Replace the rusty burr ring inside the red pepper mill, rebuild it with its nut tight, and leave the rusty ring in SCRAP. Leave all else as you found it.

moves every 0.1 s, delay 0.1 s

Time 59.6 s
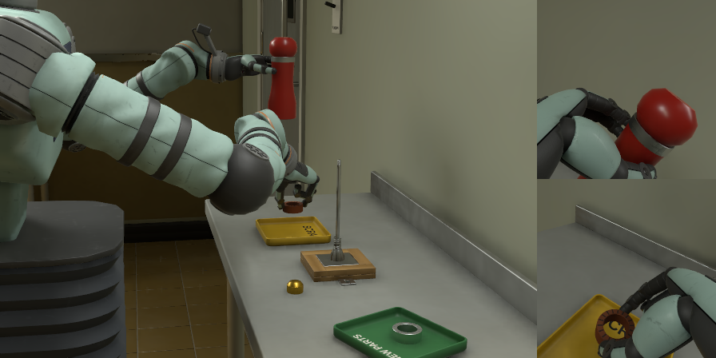C514 R513598592485587546595500532020t513516605i513561605m505537553e492561490 L507539627574512434433500426037t513486605i520436606m505437605e396572649

R500517498
R499512499
R499509499
R498504499
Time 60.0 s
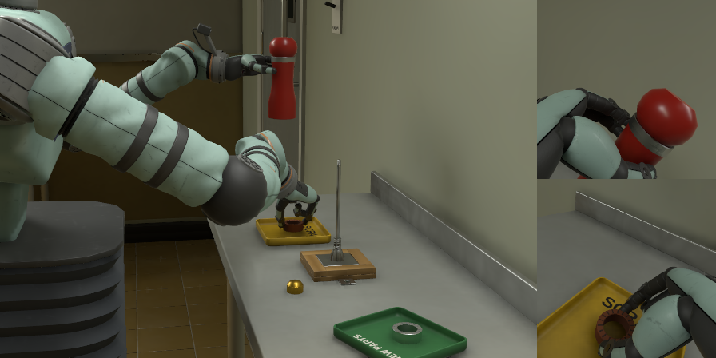C514 R513606592484587546595500532020t513516605i513561605m505537553e489565490 L507539627574512434433500426037t513486605i520436606m505437605e396572649

hold
Rt502514497i501486497
hold
Rt502510498i501489498
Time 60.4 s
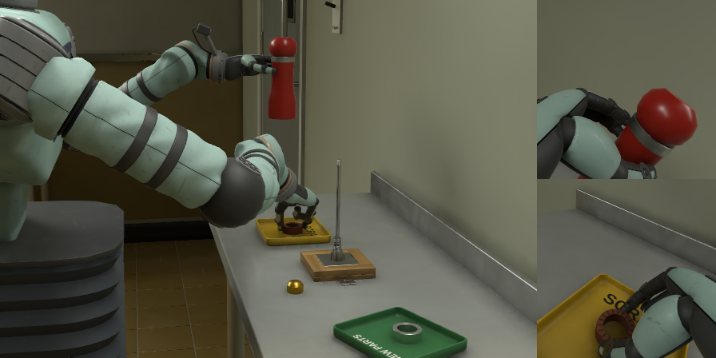C514 R513607592484587546595500532020t513516605i513561605m505537553e489566490 L507539627574512434433500426037t513486605i520436606m505437605e396572649

Rt500503500i500496500
Rt499500500i500501500
Rt499499500
Rt499498500i500502500
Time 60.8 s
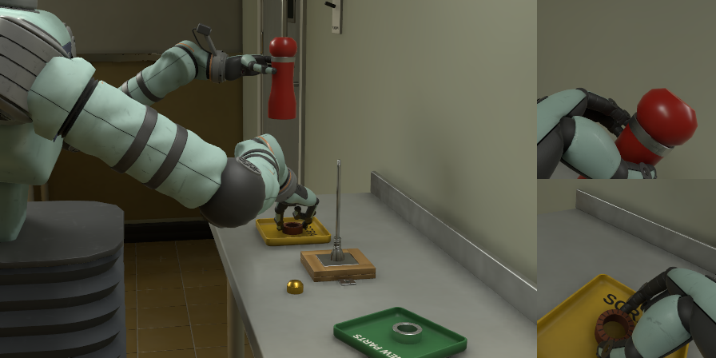C514 R513607592485587546595500532022t513515605i513563606m505537553e489566490 L507539627574512434433500426037t513486605i520436606m505437605e396572649

Rt500498500i501502500
Rt500494500i501506500m500500501
Rt500493500i500508500m500499505
Rm500500505
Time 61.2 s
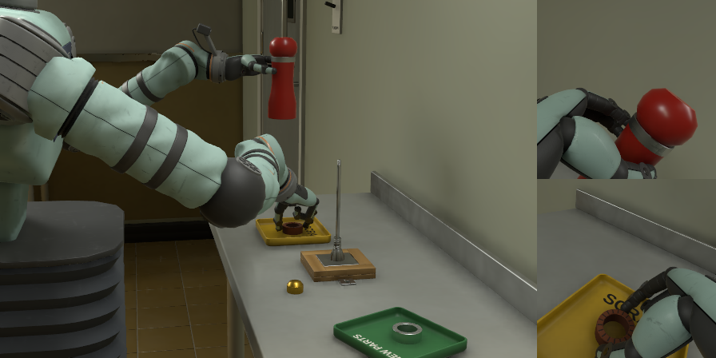C514 R513607592484587546595500532028t513511605i514567606m505537553e489566490 L507539627574512434433500426037t513486605i520436606m505437605e396572649

Rm500500505
R500496498m500500505
R500485496
R500474492m500500503
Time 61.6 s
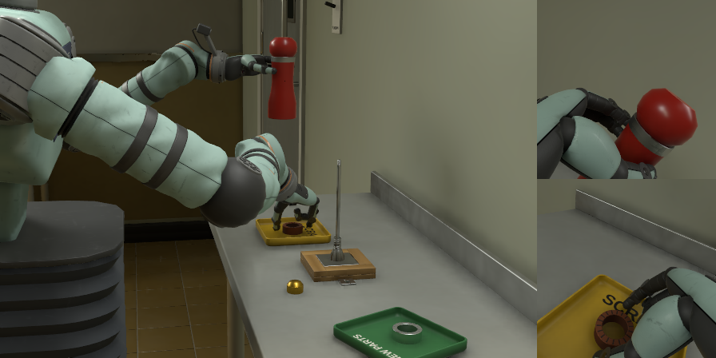C514 R513606592484587546595500532035t513507605i513572606m505537560e489566490 L507539627574512434433500426037t513486605i520436606m505437605e396572649

R498472483500502500500e509490485
R495475473500504500500
R490483462500505500500
R486491454500506500500
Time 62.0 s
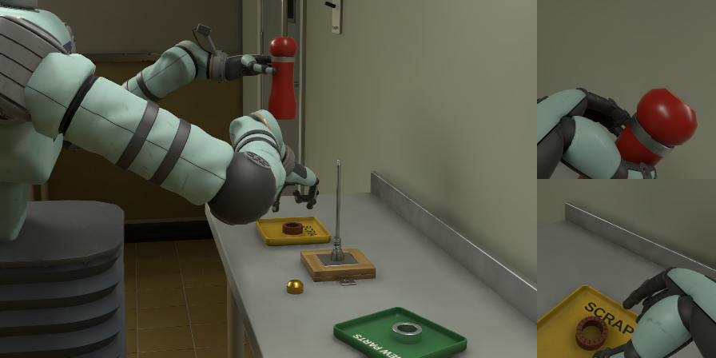C514 R512595583487587547596500528035t513507605i513572606m505537562e492563483 L507539627574512434433500426037t513486605i520436606m505437605e396572649

R486493450500508500500e496508459 Lt501483496i499509498m501508498
R486494449500508500500e494506459
R488495449500508501500e492505458
R492496448500508501500e490503457
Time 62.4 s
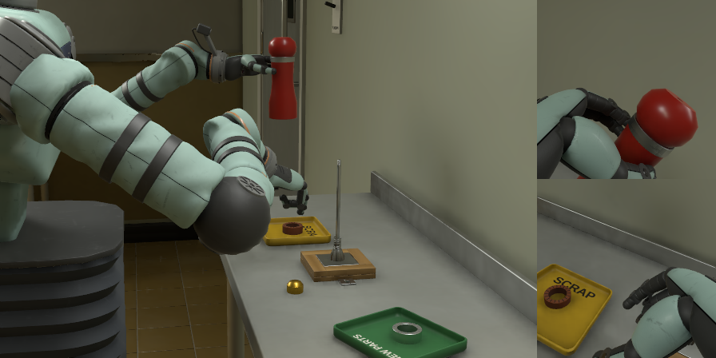C514 R507593562493587549599499517035t513507605i513572606m505537562e490566465 L507539627574512434433500426037t512486604i520437605m506437605e396572649

R496497448500508500500e488499456 L499498499
R500498448500508500500e486495455
R506499449499508500500e485490455
R511500449499507500500e484486456
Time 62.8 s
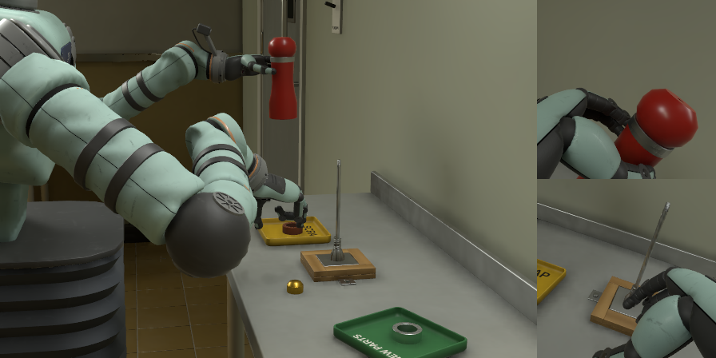C514 R506592539498587550600499504035t513507605i513572606m505537562e485566445 L507539627574512434433500426037t512486604i520437605m506437605e396572649

R516501451500508501500e483483458
R519501453500508501500e482481462
R522501454500508500500e482479467
R523502455500508499500e483479471
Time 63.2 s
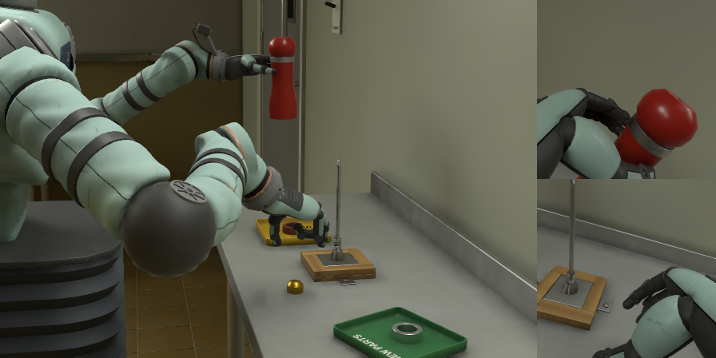C514 R514592518503587550600500493035t513507605i513572606m505537562e477559426 L507539627574512434433500426037t512486604i520437605m506437605e396572649

R524502455500508500500
R525501456500508500500
R526501456500509499500
R525502456500508500500 Lt503482497i499508499
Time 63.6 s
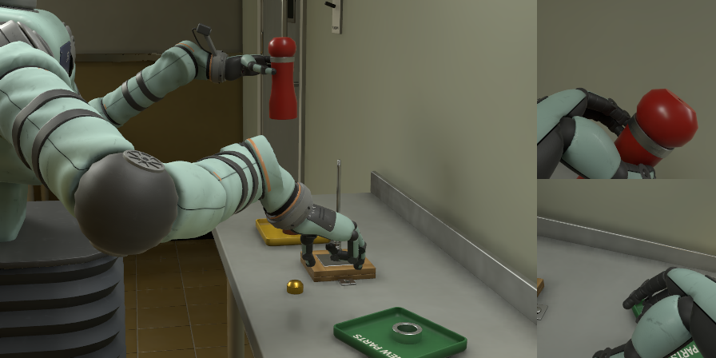C514 R526594498510587549598500480035t513507605i513572606m505537562e470549414 L507539627574512434433500426037t512486604i520437605m506437605e396572649

R525502456500508500500
R525501457500508499500
R525501457500508500500e495484493
R523501459500508500500
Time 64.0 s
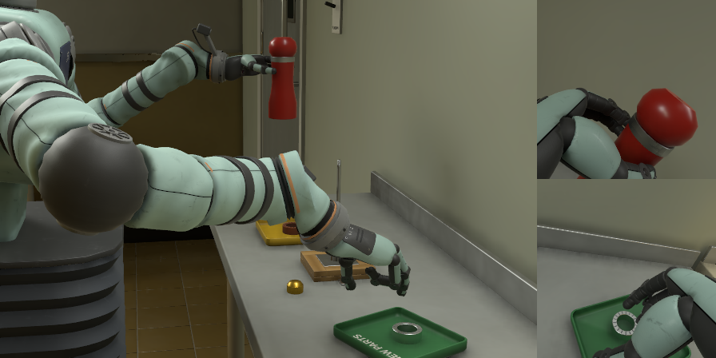C514 R538595479515586548595500469035t513507605i513572606m505537562e464542408 L507539626574512434433500426037t513486604i520436605m506437605e396572649

R514500475
hold
hold
hold
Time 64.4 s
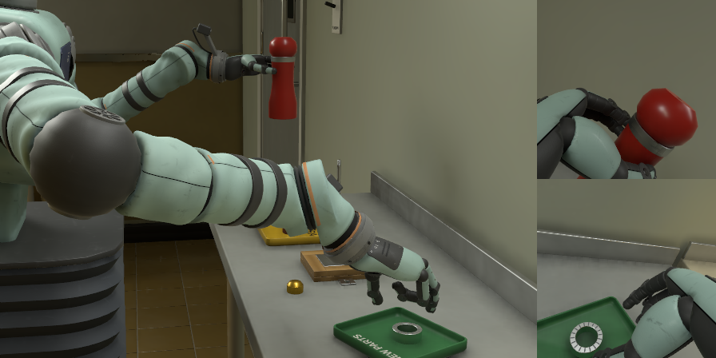C514 R543595470518586547593500464035t513507605i513572606m505537562e463538406 L507539626574512434433500426037t513486604i520436605m506437605e396572649

hold
hold
R499499501
hold
hold
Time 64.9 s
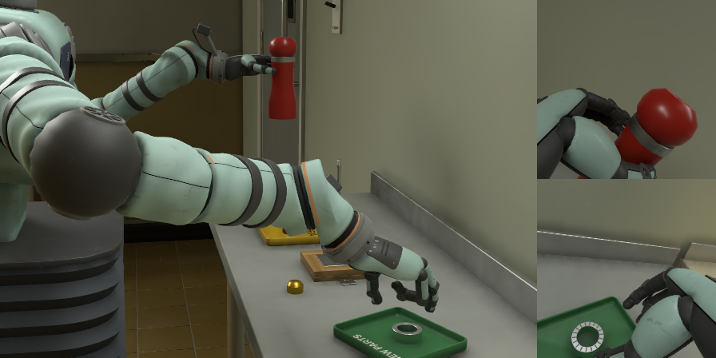C514 R543595471518586547593500464035t513507605i513572606m505537562e463539407 L507539626574512434433500426037t513486604i520436605m506437605e396572649

hold
R501509505
R503519510
R504521512
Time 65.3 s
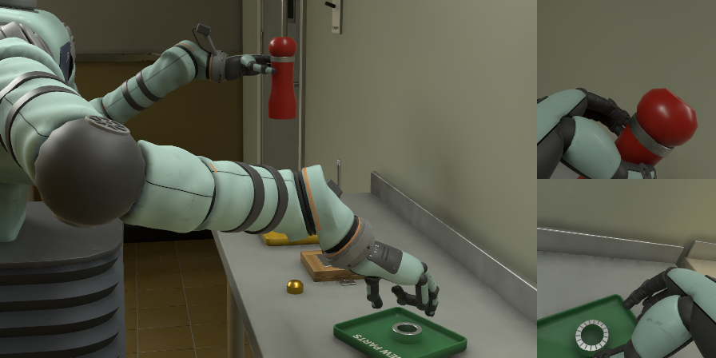C514 R544599473518586547593500464035t513507605i513572606m505537562e464540407 L507539626574512434433500426037t513486604i520436605m506437605e396572649

R504518511
R502513508
R501509506
R500504503
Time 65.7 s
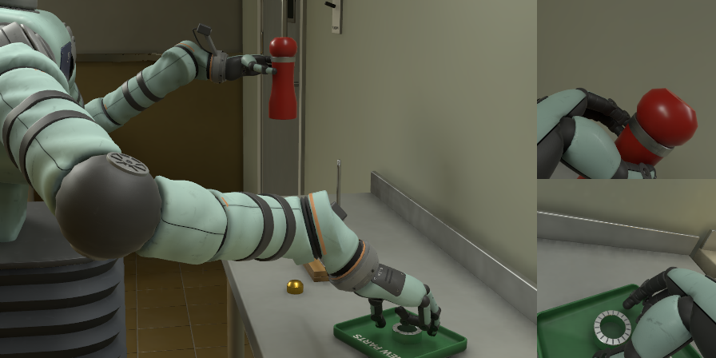C514 R546606477518586547593500464035t513507605i513572606m505537562e466549411 L507539626574512434433500426037t513486604i520436605m506437605e396572649

hold
R499499500
hold
Rt500502500i500498500
Rt500504500i500496500
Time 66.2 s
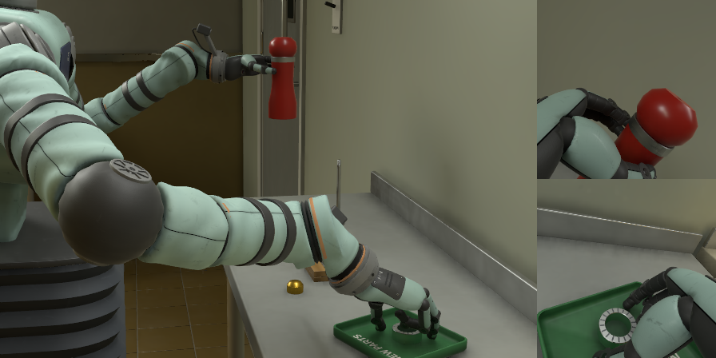C514 R546607477518586547593500464035t513507605i513571606m505537562e467551412 L507539626574512434433500426037t513486604i520436605m506437605e396572649

hold
Rt500503500i500496500
Rt500503500i500495500 Lt503483497
Rt500503500i500495500
Rt500504500i500495500
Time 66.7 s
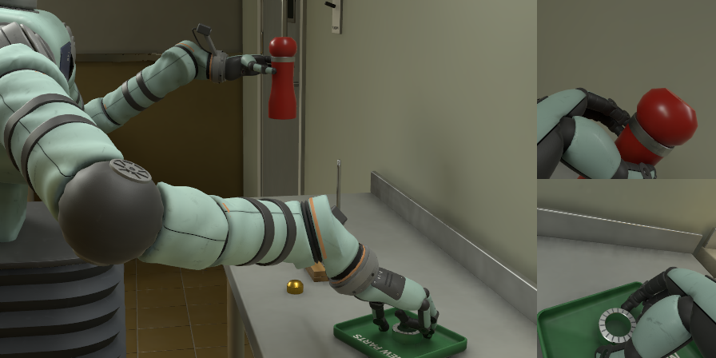C514 R546607477518586547593500464027t513511605i513565606m505537562e467551412 L507539626574512434433500426037t513486604i520436605m506437605e396572649

Rt500504500i500495500
Rt499504500i499494500
Rt499500500i500499500
Rt500506499i501494499m500500499
Rt501511498i502489497m500500497
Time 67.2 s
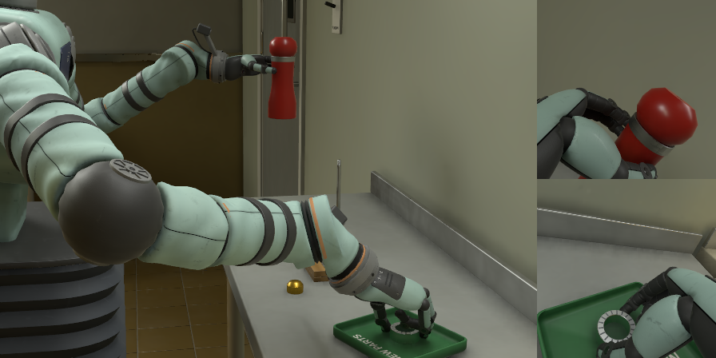C514 R546607477518586547593500464023t513514605i512561606m505537562e467551412 L507539626574512434433500426037t514486604i520436605m506437605e396572649

R499496499t501515497i501486496
R499482499m500500497
R498468502t501515497i501486497m500500497
R496462510500498500500
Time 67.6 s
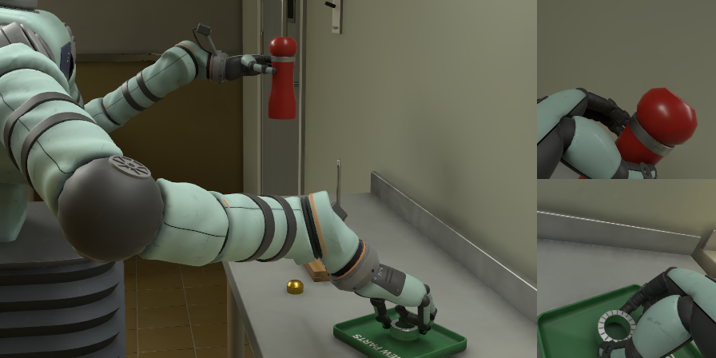C514 R546604477518586547593500464020t513515605i513560605m505537559e467549412 L507539626574512434433500426037t514486604i520436605m506437605e396572649

R494461520500496500500m500500497e510482502
R492463530500494500500e515487507
R491466537500493500500e518493511
R490467540500493500500i502485496m500500498e520496515
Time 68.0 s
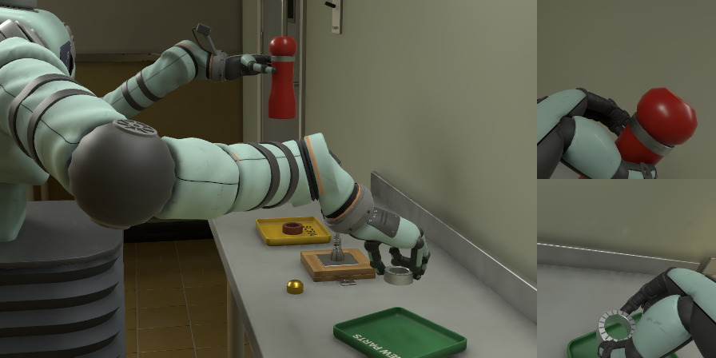C514 R544588486516587548595500469020t513516604i512560605m505537556e471541412 L507539626574512434433500426037t514486604i520436605m506437605e396572649

R490467540500493500500e521496517
R489467540500492500500e522495519
R489467540501492500500m500501498e522496521
R490467540501493500500e523493524
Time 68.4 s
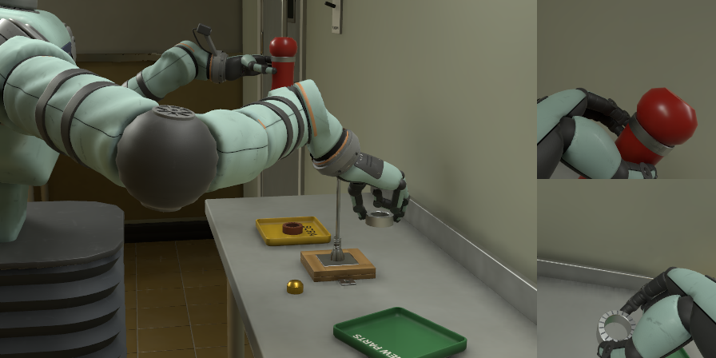C514 R539574504510587549598500479020t513516605i512560605m505537554e480539419 L507539627574512434433500426037t514486604i520436605m506437605e396572649

R490468540500493500500
R489472541500492500500
R489477541501492500500
R490485538501492500500
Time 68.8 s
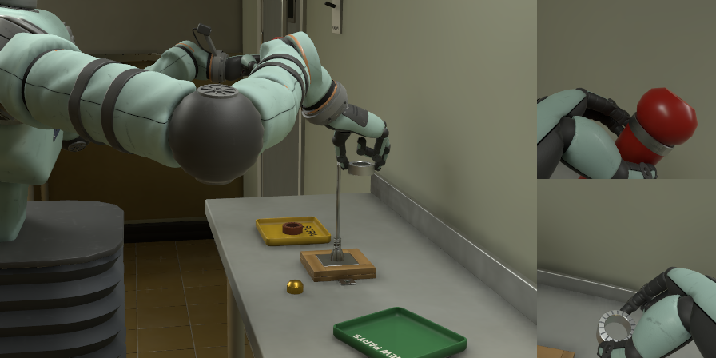C514 R535561522505587549600500491021t513516605i512560605m505538552e490536431 L507539627574512434433500426037t514486604i520436605m506437605e396572649

R490494536500492500500
R491500535500493500500
R491503532501493500500
R494502519
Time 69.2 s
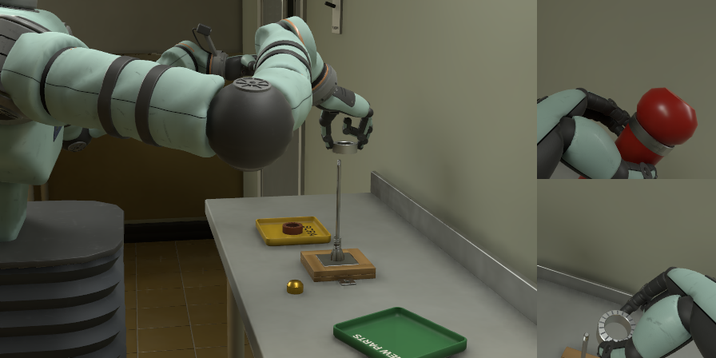C514 R531558539499587549600500502021t513516605i512560605m505538552e497536444 L507539627574512434433500426037t514486604i520436605m506437605e396572649

Lt501483497i500508499m499509498
hold
hold
hold
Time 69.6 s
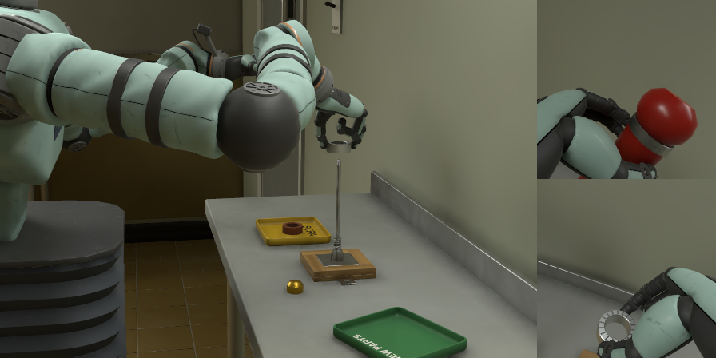C514 R529559544497587550600500506021t513516605i512560605m505538552e498538448 L507539627574512434433500426037t513486604i520436606m505437605e396572649

R499498499
R499498498
Rt500514497
R499498498
hold
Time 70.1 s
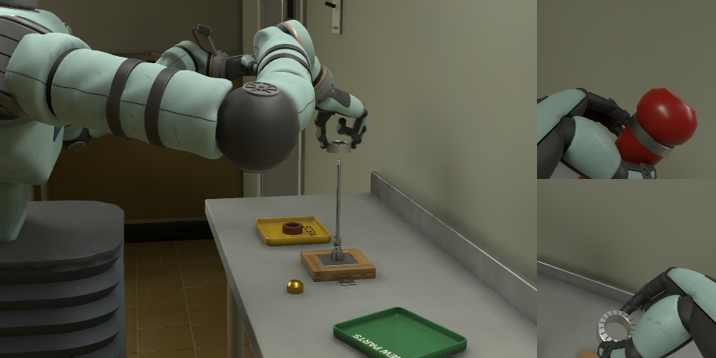C514 R529559544497586550600500506021t513515604i512560605m505538552e498538448 L507539627574512434433500426037t513486604i520436606m505437605e396572649

hold
R499517499
R499536500
R500545499
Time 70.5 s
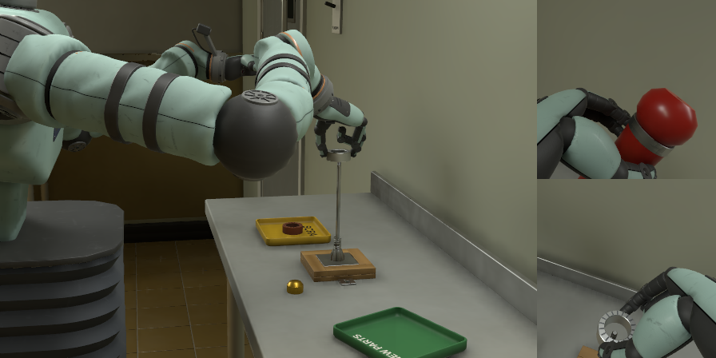C514 R529565544497587550600500506021t512515604i512560605m505538552e498540448 L507539627574512434433500426037t513486604i520436606m505437605e396572649

R500549498
R499550499
R498549499
R498541499500500499500e490522501
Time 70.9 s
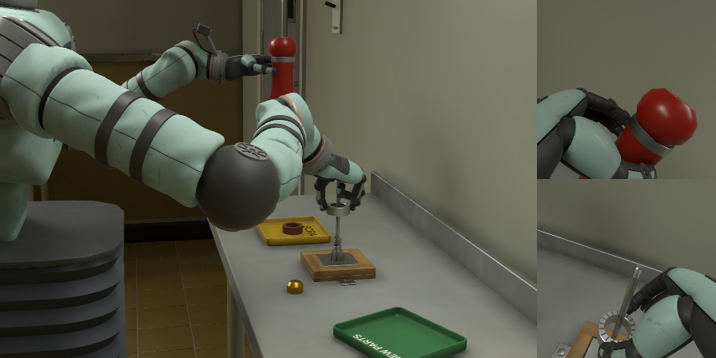C514 R530587544497586550600501506021t512515604i512560605m505538552e493554447 L507539627574512434433500426037t513486604i520436606m505437605e396572649

R499532499e493515502
R499522499
R499514499
R499509499
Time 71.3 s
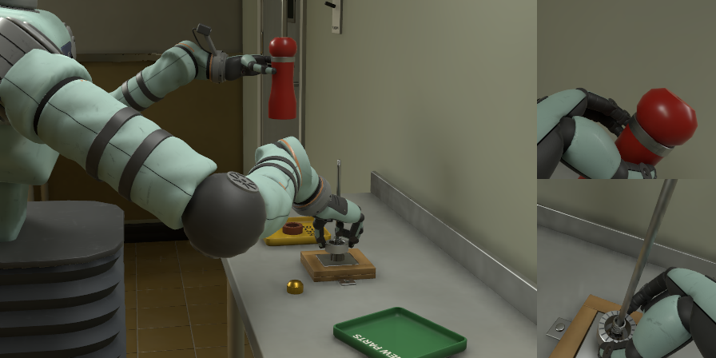C514 R529601544497587550600500506021t512515604i512560605m505538552e489561448 L507539627574512434433500426037t513486604i520436606m505437605e396572649

R499507498
R499503498
R499500499
hold
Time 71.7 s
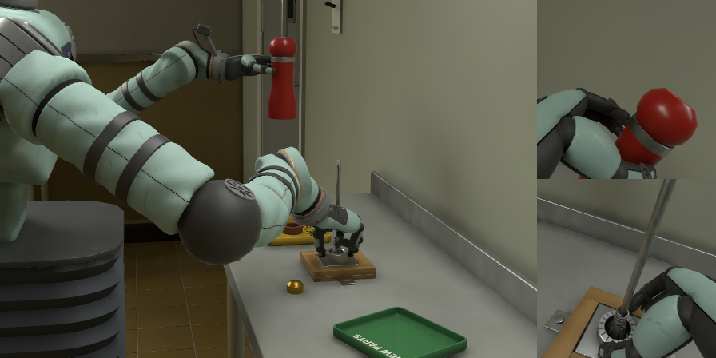C514 R529604544497587550600500506021t512515604i512560605m505538552e488563448 L507539627574512434433500426037t513486604i520436606m505437605e396572649

hold
Rt500507499i501493499 L502498490500503500500
Rt500499500i500499500 L505498479500505500500
Ri500501500 L508497466500506500500
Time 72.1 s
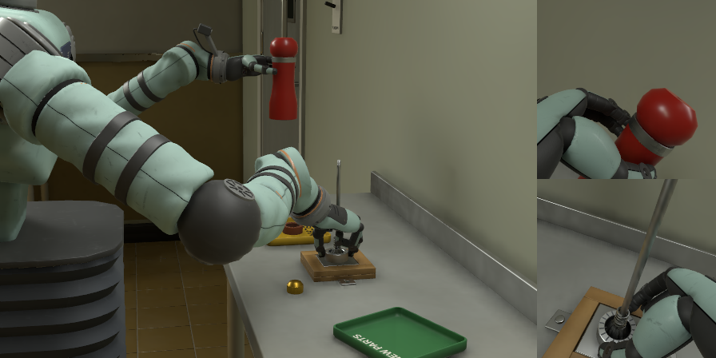C514 R529604544497587550600500506022t512515604i512560605m505538552e488564448 L508539624572512432431500428037t513486604i520436606m505437605e397572650

Rt500499500i500501500 L511497456500507500500
Rt500498500i500502500 L513497450500506499500
Rt500497500i500503500 L513497449500506499500
R499497499t500492500i500510500m500499504 L512497449500507500500
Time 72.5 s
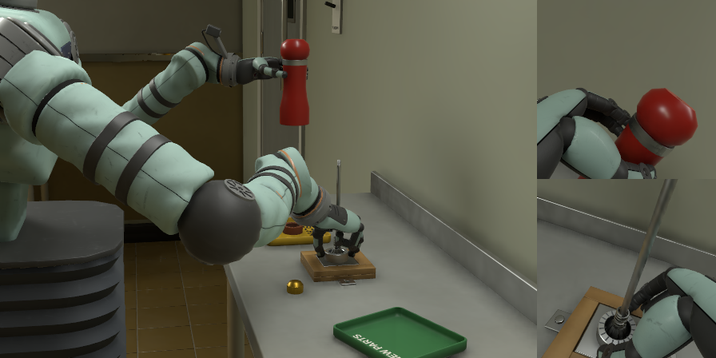C514 R529604544497587550600500506025t512512604i512562605m505538552e488564448 L513539604565512425425500434037t513486604i520436606m505437605e409576646

R499494498t500494500m500498506 L512497449501507500500
R500486493t500497500m500499507 L512497449501506500500
R500478487m500500505 L512497449500506500500
R498475483i501500500m500500504 L513497449500507500500
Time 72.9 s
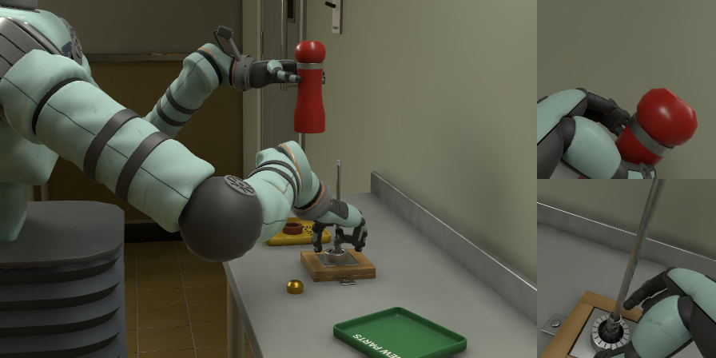C514 R530600542497587550600500506034t512507605i512571605m505536559e488562447 L519538582558512419419501442037t513486604i520436606m505437605e426581636

R496476482499499500500 L513498449500507500500
R493483484495497499500 L512498450500506500500e531501471
R489491485491494498500 L512498451500506500500e529499472
R486498486488492498500 L511499459500506500500e523498476
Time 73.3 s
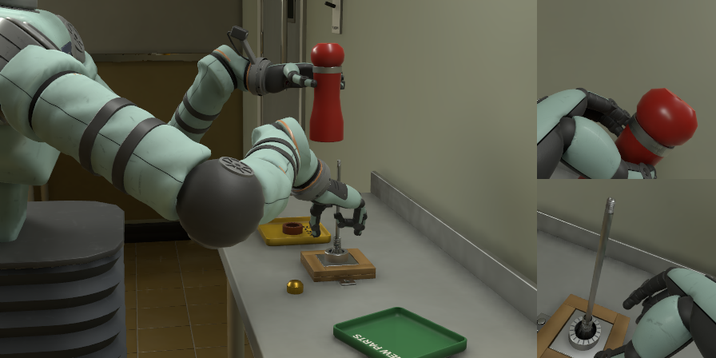C514 R528592535497589545600499509034t512507605i513571605m505536562e489556440 L525538559550512414414501450037t513486604i520436606m505437605e441583623

R484502487487492497500 L509503467500506500500e515498483
R482504488486491497500 L505514480500504500500
R482505488486491497500 L501525491500503500500
R481506488486492497500e503490499 L500532498
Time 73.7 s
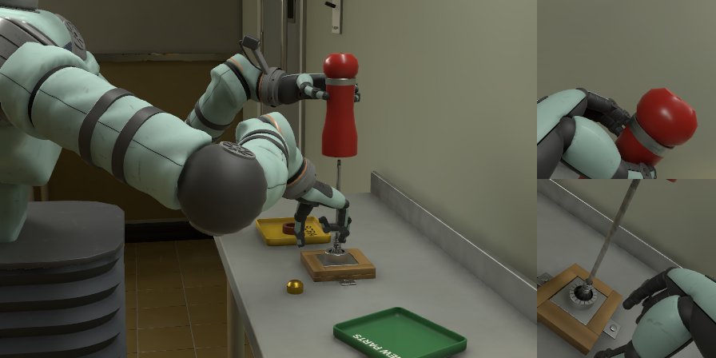C514 R521594528497596526597497522034t512507605i513571605m505536562e489551437 L529543546543512411410501456037t513486604i520436606m505437605e447584615

R481506487485492497500e503491500 L499535500
R482506487485491497500 L499535501
R483506488487492498500 L499534501
R490503493492495499500 L499528500
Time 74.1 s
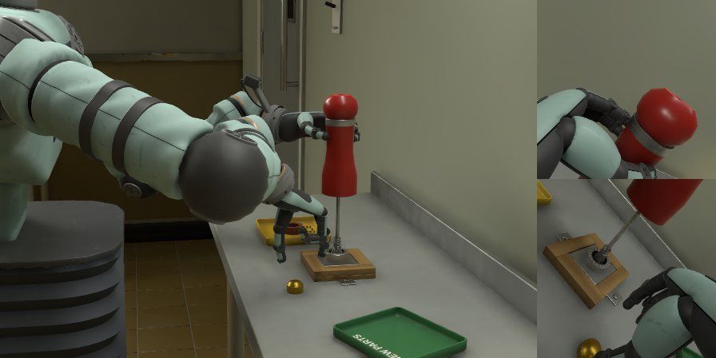C514 R513598521500600505594499535034t512507605i513571605m505536562e490548436 L529559546543512410410501457037t513486604i520436606m505437605e438589614

R496500498 L499521500
L499511501
hold
hold
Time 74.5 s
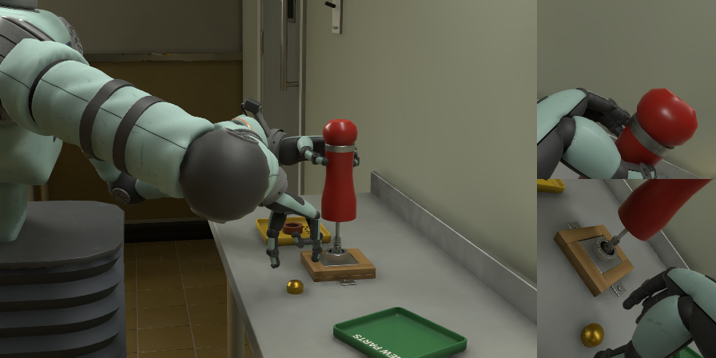C514 R512598520500600500592500538034t512507605i513571605m505536562e490548436 L529567546542512410410501457037t513486604i520436606m505437605e433592614

L499498500
hold
hold
R499499501
L498498500
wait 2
L499498500
hold
Ri500501500m500500501
Rt501496500i501506500m499501510
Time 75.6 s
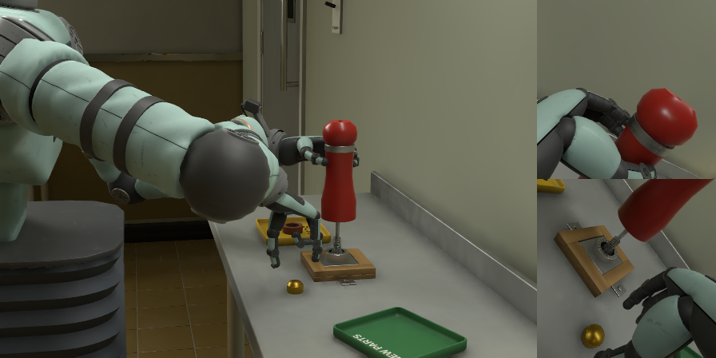C514 R512599520500600500593500538034t512507605i513571605m505536562e490548437 L529567546543512410410501457037t513486604i520436606m505437605e433592614

Rt501490500i504512500m499511529
Rt500485499i505514499m499537540
Rt500486498i505510499m501549531
Rt500491499i504507499m501536514
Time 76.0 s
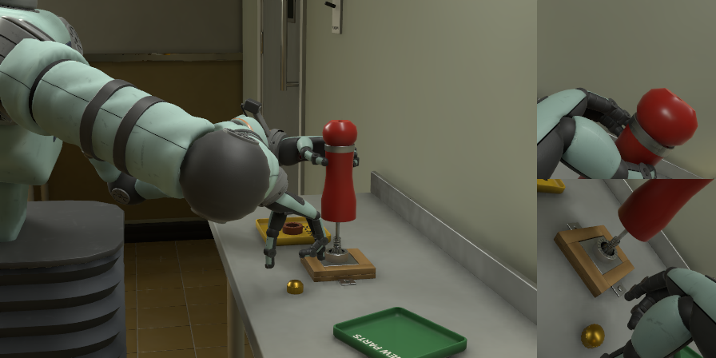C514 R512599520500600500593500538062t513496604i517584605m504556599e490548437 L529567546543512410410501457037t513486604i520436606m505437605e433592614

Rm501523501
Rm501510500
Rm500506500
R498503501t500505501i500492501m500491500 L499500500
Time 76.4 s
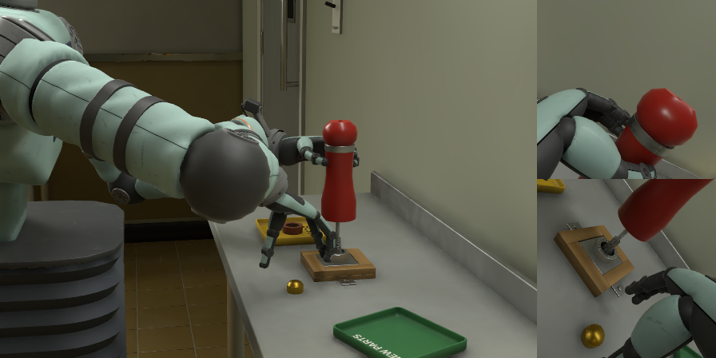C514 R512599520500600500593500538081t513489603i520590604m505588605e490548437 L529567546543512410410501457037t513486604i520436606m505437605e433592614

R498511501t500511501i500488501m500489500 L499503500
R498515500t500515501i500487501m500489500 L499505500
R498514500t500513500i500489500m500489500 L499506500
R499512500t500512500i500489500m500488500 L499504500
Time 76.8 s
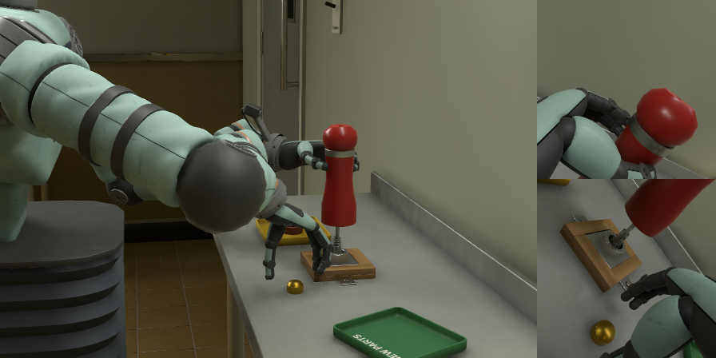C514 R511604520500600500593500538062t513502605i520576606m505577606e489551437 L529569546543512410410501457037t513486604i520436606m505437605e432592613

R499511500t500513500i500489500m500488500
R499508500t500502500i500500499m500499500
Rt500506499i500499499m500498499
Rt500501500i500497500m500497500
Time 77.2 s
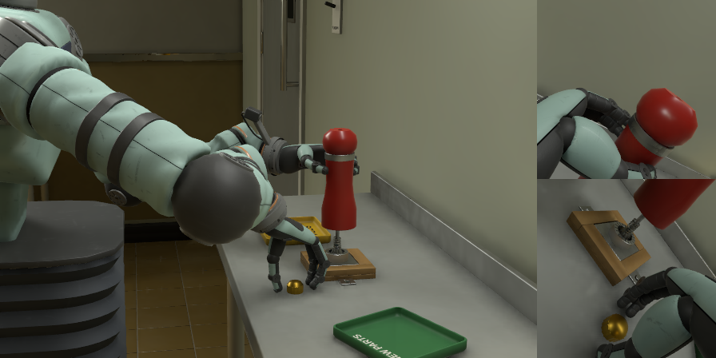C514 R512609520500600500592500538043t513512605i520568605m505567606e488554437 L529570546543512410410501457037t513486604i520436606m505437605e432593613

Rt500504500m500495500
Rt500503500i500495500m500496500
Rt500503500i500499500m500499500
Rt500508499i500497500m500496499 Li498509499m500509497
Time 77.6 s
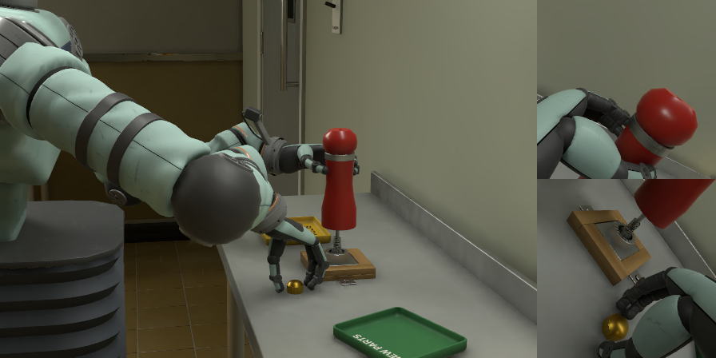C514 R512609520500600500593500538034t513516604i520563605m505563605e488554437 L529570546543512410410501457037t513486604i520436606m505437605e432593613

Rt500504500i500496500m500495500 L498500501e502498504
Rt500503500i500495500m500495500 L498504501500500501500
Rt500502500i500495500m500496500 L499506500
Rt500503500i500495500m500495500 L499507500500500501500
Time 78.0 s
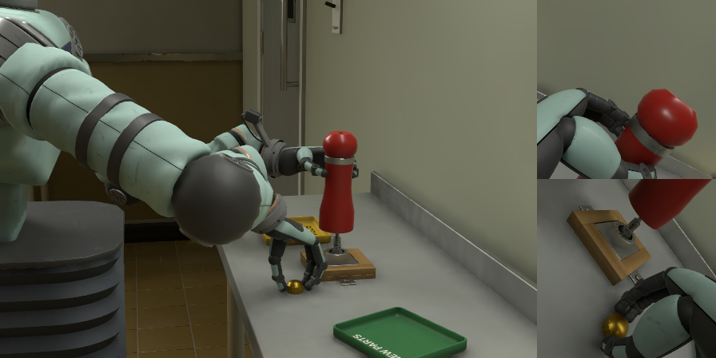C514 R512609520500600500593500538025t513521604i520559605m505558605e488554437 L529572546542513410410500457037t513487604i519437606m505437605e432592614

Ri500495500m500495500 L498508500500500501500
Rt500503500i500495500m500495500 L498509500
Rt500498500i500497500m500501500 L499511501
Rt500506499m500498499 L499511501
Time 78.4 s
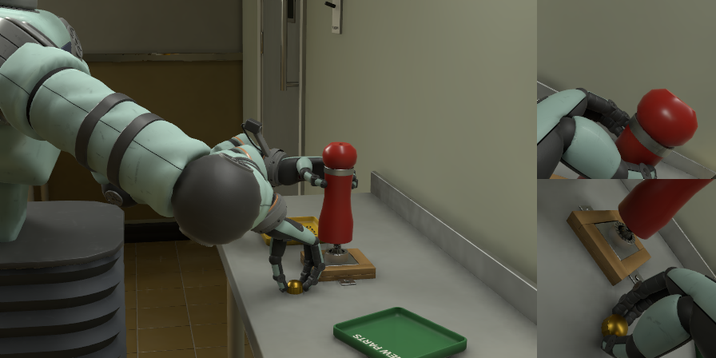C514 R512609520500600500593500538020t513521604i520554606m505554606e488554437 L529576546542513410410499457037t513487604i519437606m505437605e430593614

Rt501513497i499496499m500495498 L499508500
Rt501515496i499495498m500494497
Rt501510497i499496498m500495498
Rt501511497i499494498m500494498
